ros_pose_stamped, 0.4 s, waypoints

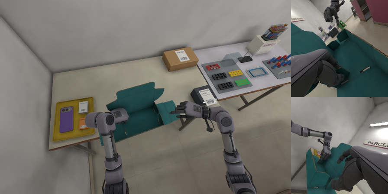R 558 -185 947, 29 63 -72, 31 65 69, 33, tips 15 13 125, 23 80 126, 5 44 74, -11 40 66, -27 38 59. L 618 101 855, 14 -8 -99, -20 97 -10, 0, tips 15 -39 123, 21 -51 126, 5 -45 62, -12 -43 55, -28 -40 50. Base. Camera 342 78 1634, 45 -16 -88, -24 -97 5
right_pose: {position: {x: 0.5585, y: -0.1848, z: 0.9469}, orientation: {x: 0.203, y: 0.905, z: 0.366, w: 0.081}}
right_gripper: {position: 0.0334}
right_thumb: {thumb_x: 0.0154, thumb_y: 0.0132, thumb_z: 0.1245}
right_index: {index_x: 0.0234, index_y: 0.0796, index_z: 0.1257}
right_middle: {middle_x: 0.0050, middle_y: 0.0435, middle_z: 0.0745}
right_ring: {ring_x: -0.0113, ring_y: 0.0401, ring_z: 0.0662}
right_little: {little_x: -0.0271, little_y: 0.0379, little_z: 0.0594}
left_pose: {position: {x: 0.6178, y: 0.1011, z: 0.8552}, orientation: {x: -0.105, y: 0.991, z: -0.045, w: 0.067}}
left_gripper: {position: 0.0000}
left_thumb: {thumb_x: 0.0149, thumb_y: -0.0390, thumb_z: 0.1233}
left_index: {index_x: 0.0208, index_y: -0.0514, index_z: 0.1259}
left_middle: {middle_x: 0.0050, middle_y: -0.0450, middle_z: 0.0621}
left_ring: {ring_x: -0.0118, ring_y: -0.0434, ring_z: 0.0555}
left_little: {little_x: -0.0277, little_y: -0.0398, little_z: 0.0503}
base: {forward: 0.0000, left: 0.0000, turn_left: 0.000}

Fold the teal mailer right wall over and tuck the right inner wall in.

right_pose: {position: {x: 0.5427, y: -0.2195, z: 0.9147}, orientation: {x: 0.219, y: 0.889, z: 0.390, w: 0.099}}
right_gripper: {position: 0.0332}
right_thumb: {thumb_x: 0.0154, thumb_y: 0.0127, thumb_z: 0.1239}
right_index: {index_x: 0.0234, index_y: 0.0790, index_z: 0.1257}
right_middle: {middle_x: 0.0050, middle_y: 0.0435, middle_z: 0.0746}
right_ring: {ring_x: -0.0113, ring_y: 0.0401, ring_z: 0.0663}
right_little: {little_x: -0.0272, little_y: 0.0373, little_z: 0.0592}
left_pose: {position: {x: 0.6161, y: 0.1010, z: 0.8432}, orientation: {x: -0.105, y: 0.992, z: -0.045, w: 0.052}}
left_gripper: {position: 0.0005}
left_thumb: {thumb_x: 0.0178, thumb_y: -0.0592, thumb_z: 0.1152}
left_index: {index_x: 0.0187, index_y: -0.0280, index_z: 0.1142}
left_middle: {middle_x: 0.0050, middle_y: -0.0447, middle_z: 0.0629}
left_ring: {ring_x: -0.0116, ring_y: -0.0435, ring_z: 0.0555}
left_little: {little_x: -0.0275, little_y: -0.0399, little_z: 0.0503}
